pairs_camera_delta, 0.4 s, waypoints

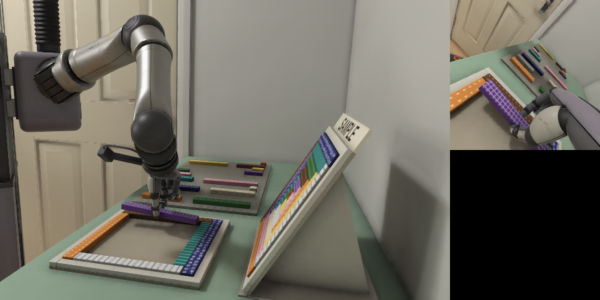R -133 120 711, -13 97 21, 20 -19 96, 7, tips 13 26 105, 13 54 105, 5 37 54, -8 34 48. Base. Camera 302, 3 -98 -19

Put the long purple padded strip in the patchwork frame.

position x=-2 y=+4 z=-1 rotation rx=-0.4 ry=+0.0 rz=-0.5 grip=-7 thumb thumb_x=+0 thumb_y=+9 thumb_z=-3 index index_x=+1 index_y=-9 index_z=-3 middle middle_x=+0 middle_y=+1 middle_z=-1 ring ring_x=+0 ring_y=+1 ring_z=-1 | base forward=+0 left=+0 turn_left=+0.1
